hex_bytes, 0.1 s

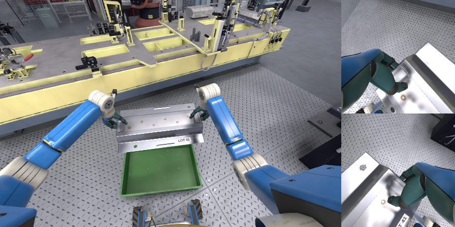R 138 584 487, -55 83 5, 82 54 18, 22, tips 15 19 123, 20 61 124, 3 52 122. L -264 586 443, 51 84 17, 85 -52 2, 22, tips 14 -22 123, 21 -61 124, 4 -56 125. Base. Head -6 48. Camera 1227, 0 75 67, 100 0 0

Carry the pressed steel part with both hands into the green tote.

7EA83D86D800800800EBC8008008008008008008008008007E87CE86D800800800ED6800800800800800800800800800800800800800800
